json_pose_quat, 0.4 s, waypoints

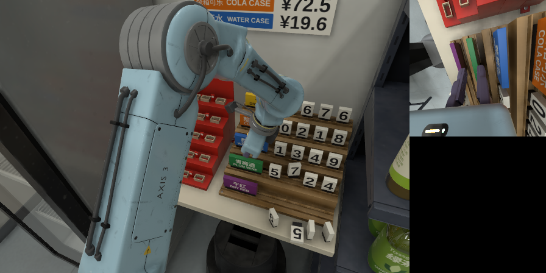R 572 -27 142, 1 34 -94, 100 1 1, 20. Base. Camera 78 -176 678, 63 36 -69, 41 -91 -11
{"arm": {"position": [0.572, -0.027, 0.142], "rotation": [0.118, -0.693, -0.700, -0.124], "gripper": 0.020}, "base": [0.000, 0.000, 0.000]}

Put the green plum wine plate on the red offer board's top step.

{"arm": {"position": [0.569, -0.023, 0.100], "rotation": [0.121, -0.697, -0.696, -0.120]}}
